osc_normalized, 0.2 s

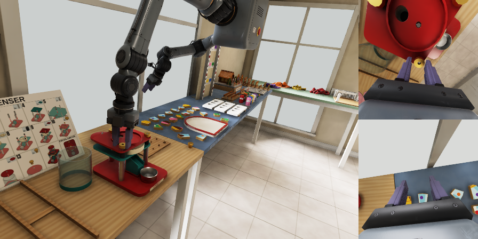R 486 95 198, 55 -3 -84, 1 -100 4, 57. L 119 715 174, 0 1 -100, -95 -32 0, 35. Base. Camera -370 1253 550, 43 -83 -35, -86 -50 12

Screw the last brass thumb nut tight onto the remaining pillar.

[0.000, 0.000, 0.000, 0.000, 0.000, 0.000, -0.21, 0.000, -0.007, 0.000, 0.014, -0.001, 0.524, 0.26, 0.000, 0.000, 0.000]
